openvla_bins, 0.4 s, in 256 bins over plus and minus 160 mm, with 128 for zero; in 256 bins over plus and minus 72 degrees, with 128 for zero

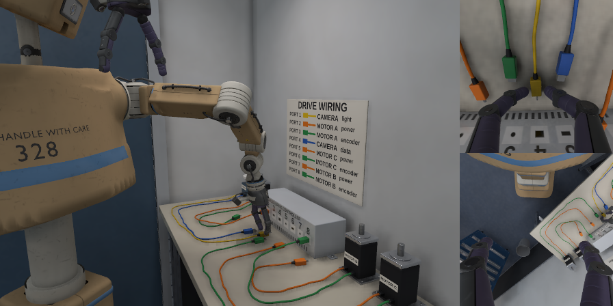R -172 -159 597, 7 99 16, 46 -17 87, 126, tips 0 -74 146, 0 74 147. L 112 254 1090, 18 95 24, -37 -16 91, 22, tips 0 20 146, 0 -19 147. Base. Camera 1329, -2 -98 -18

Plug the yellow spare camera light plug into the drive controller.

128 128 128 128 128 128 255 128 128 128 128 128 128 128 134 129 128 128 128 0 128 125 127 128 134 126 128 128 128
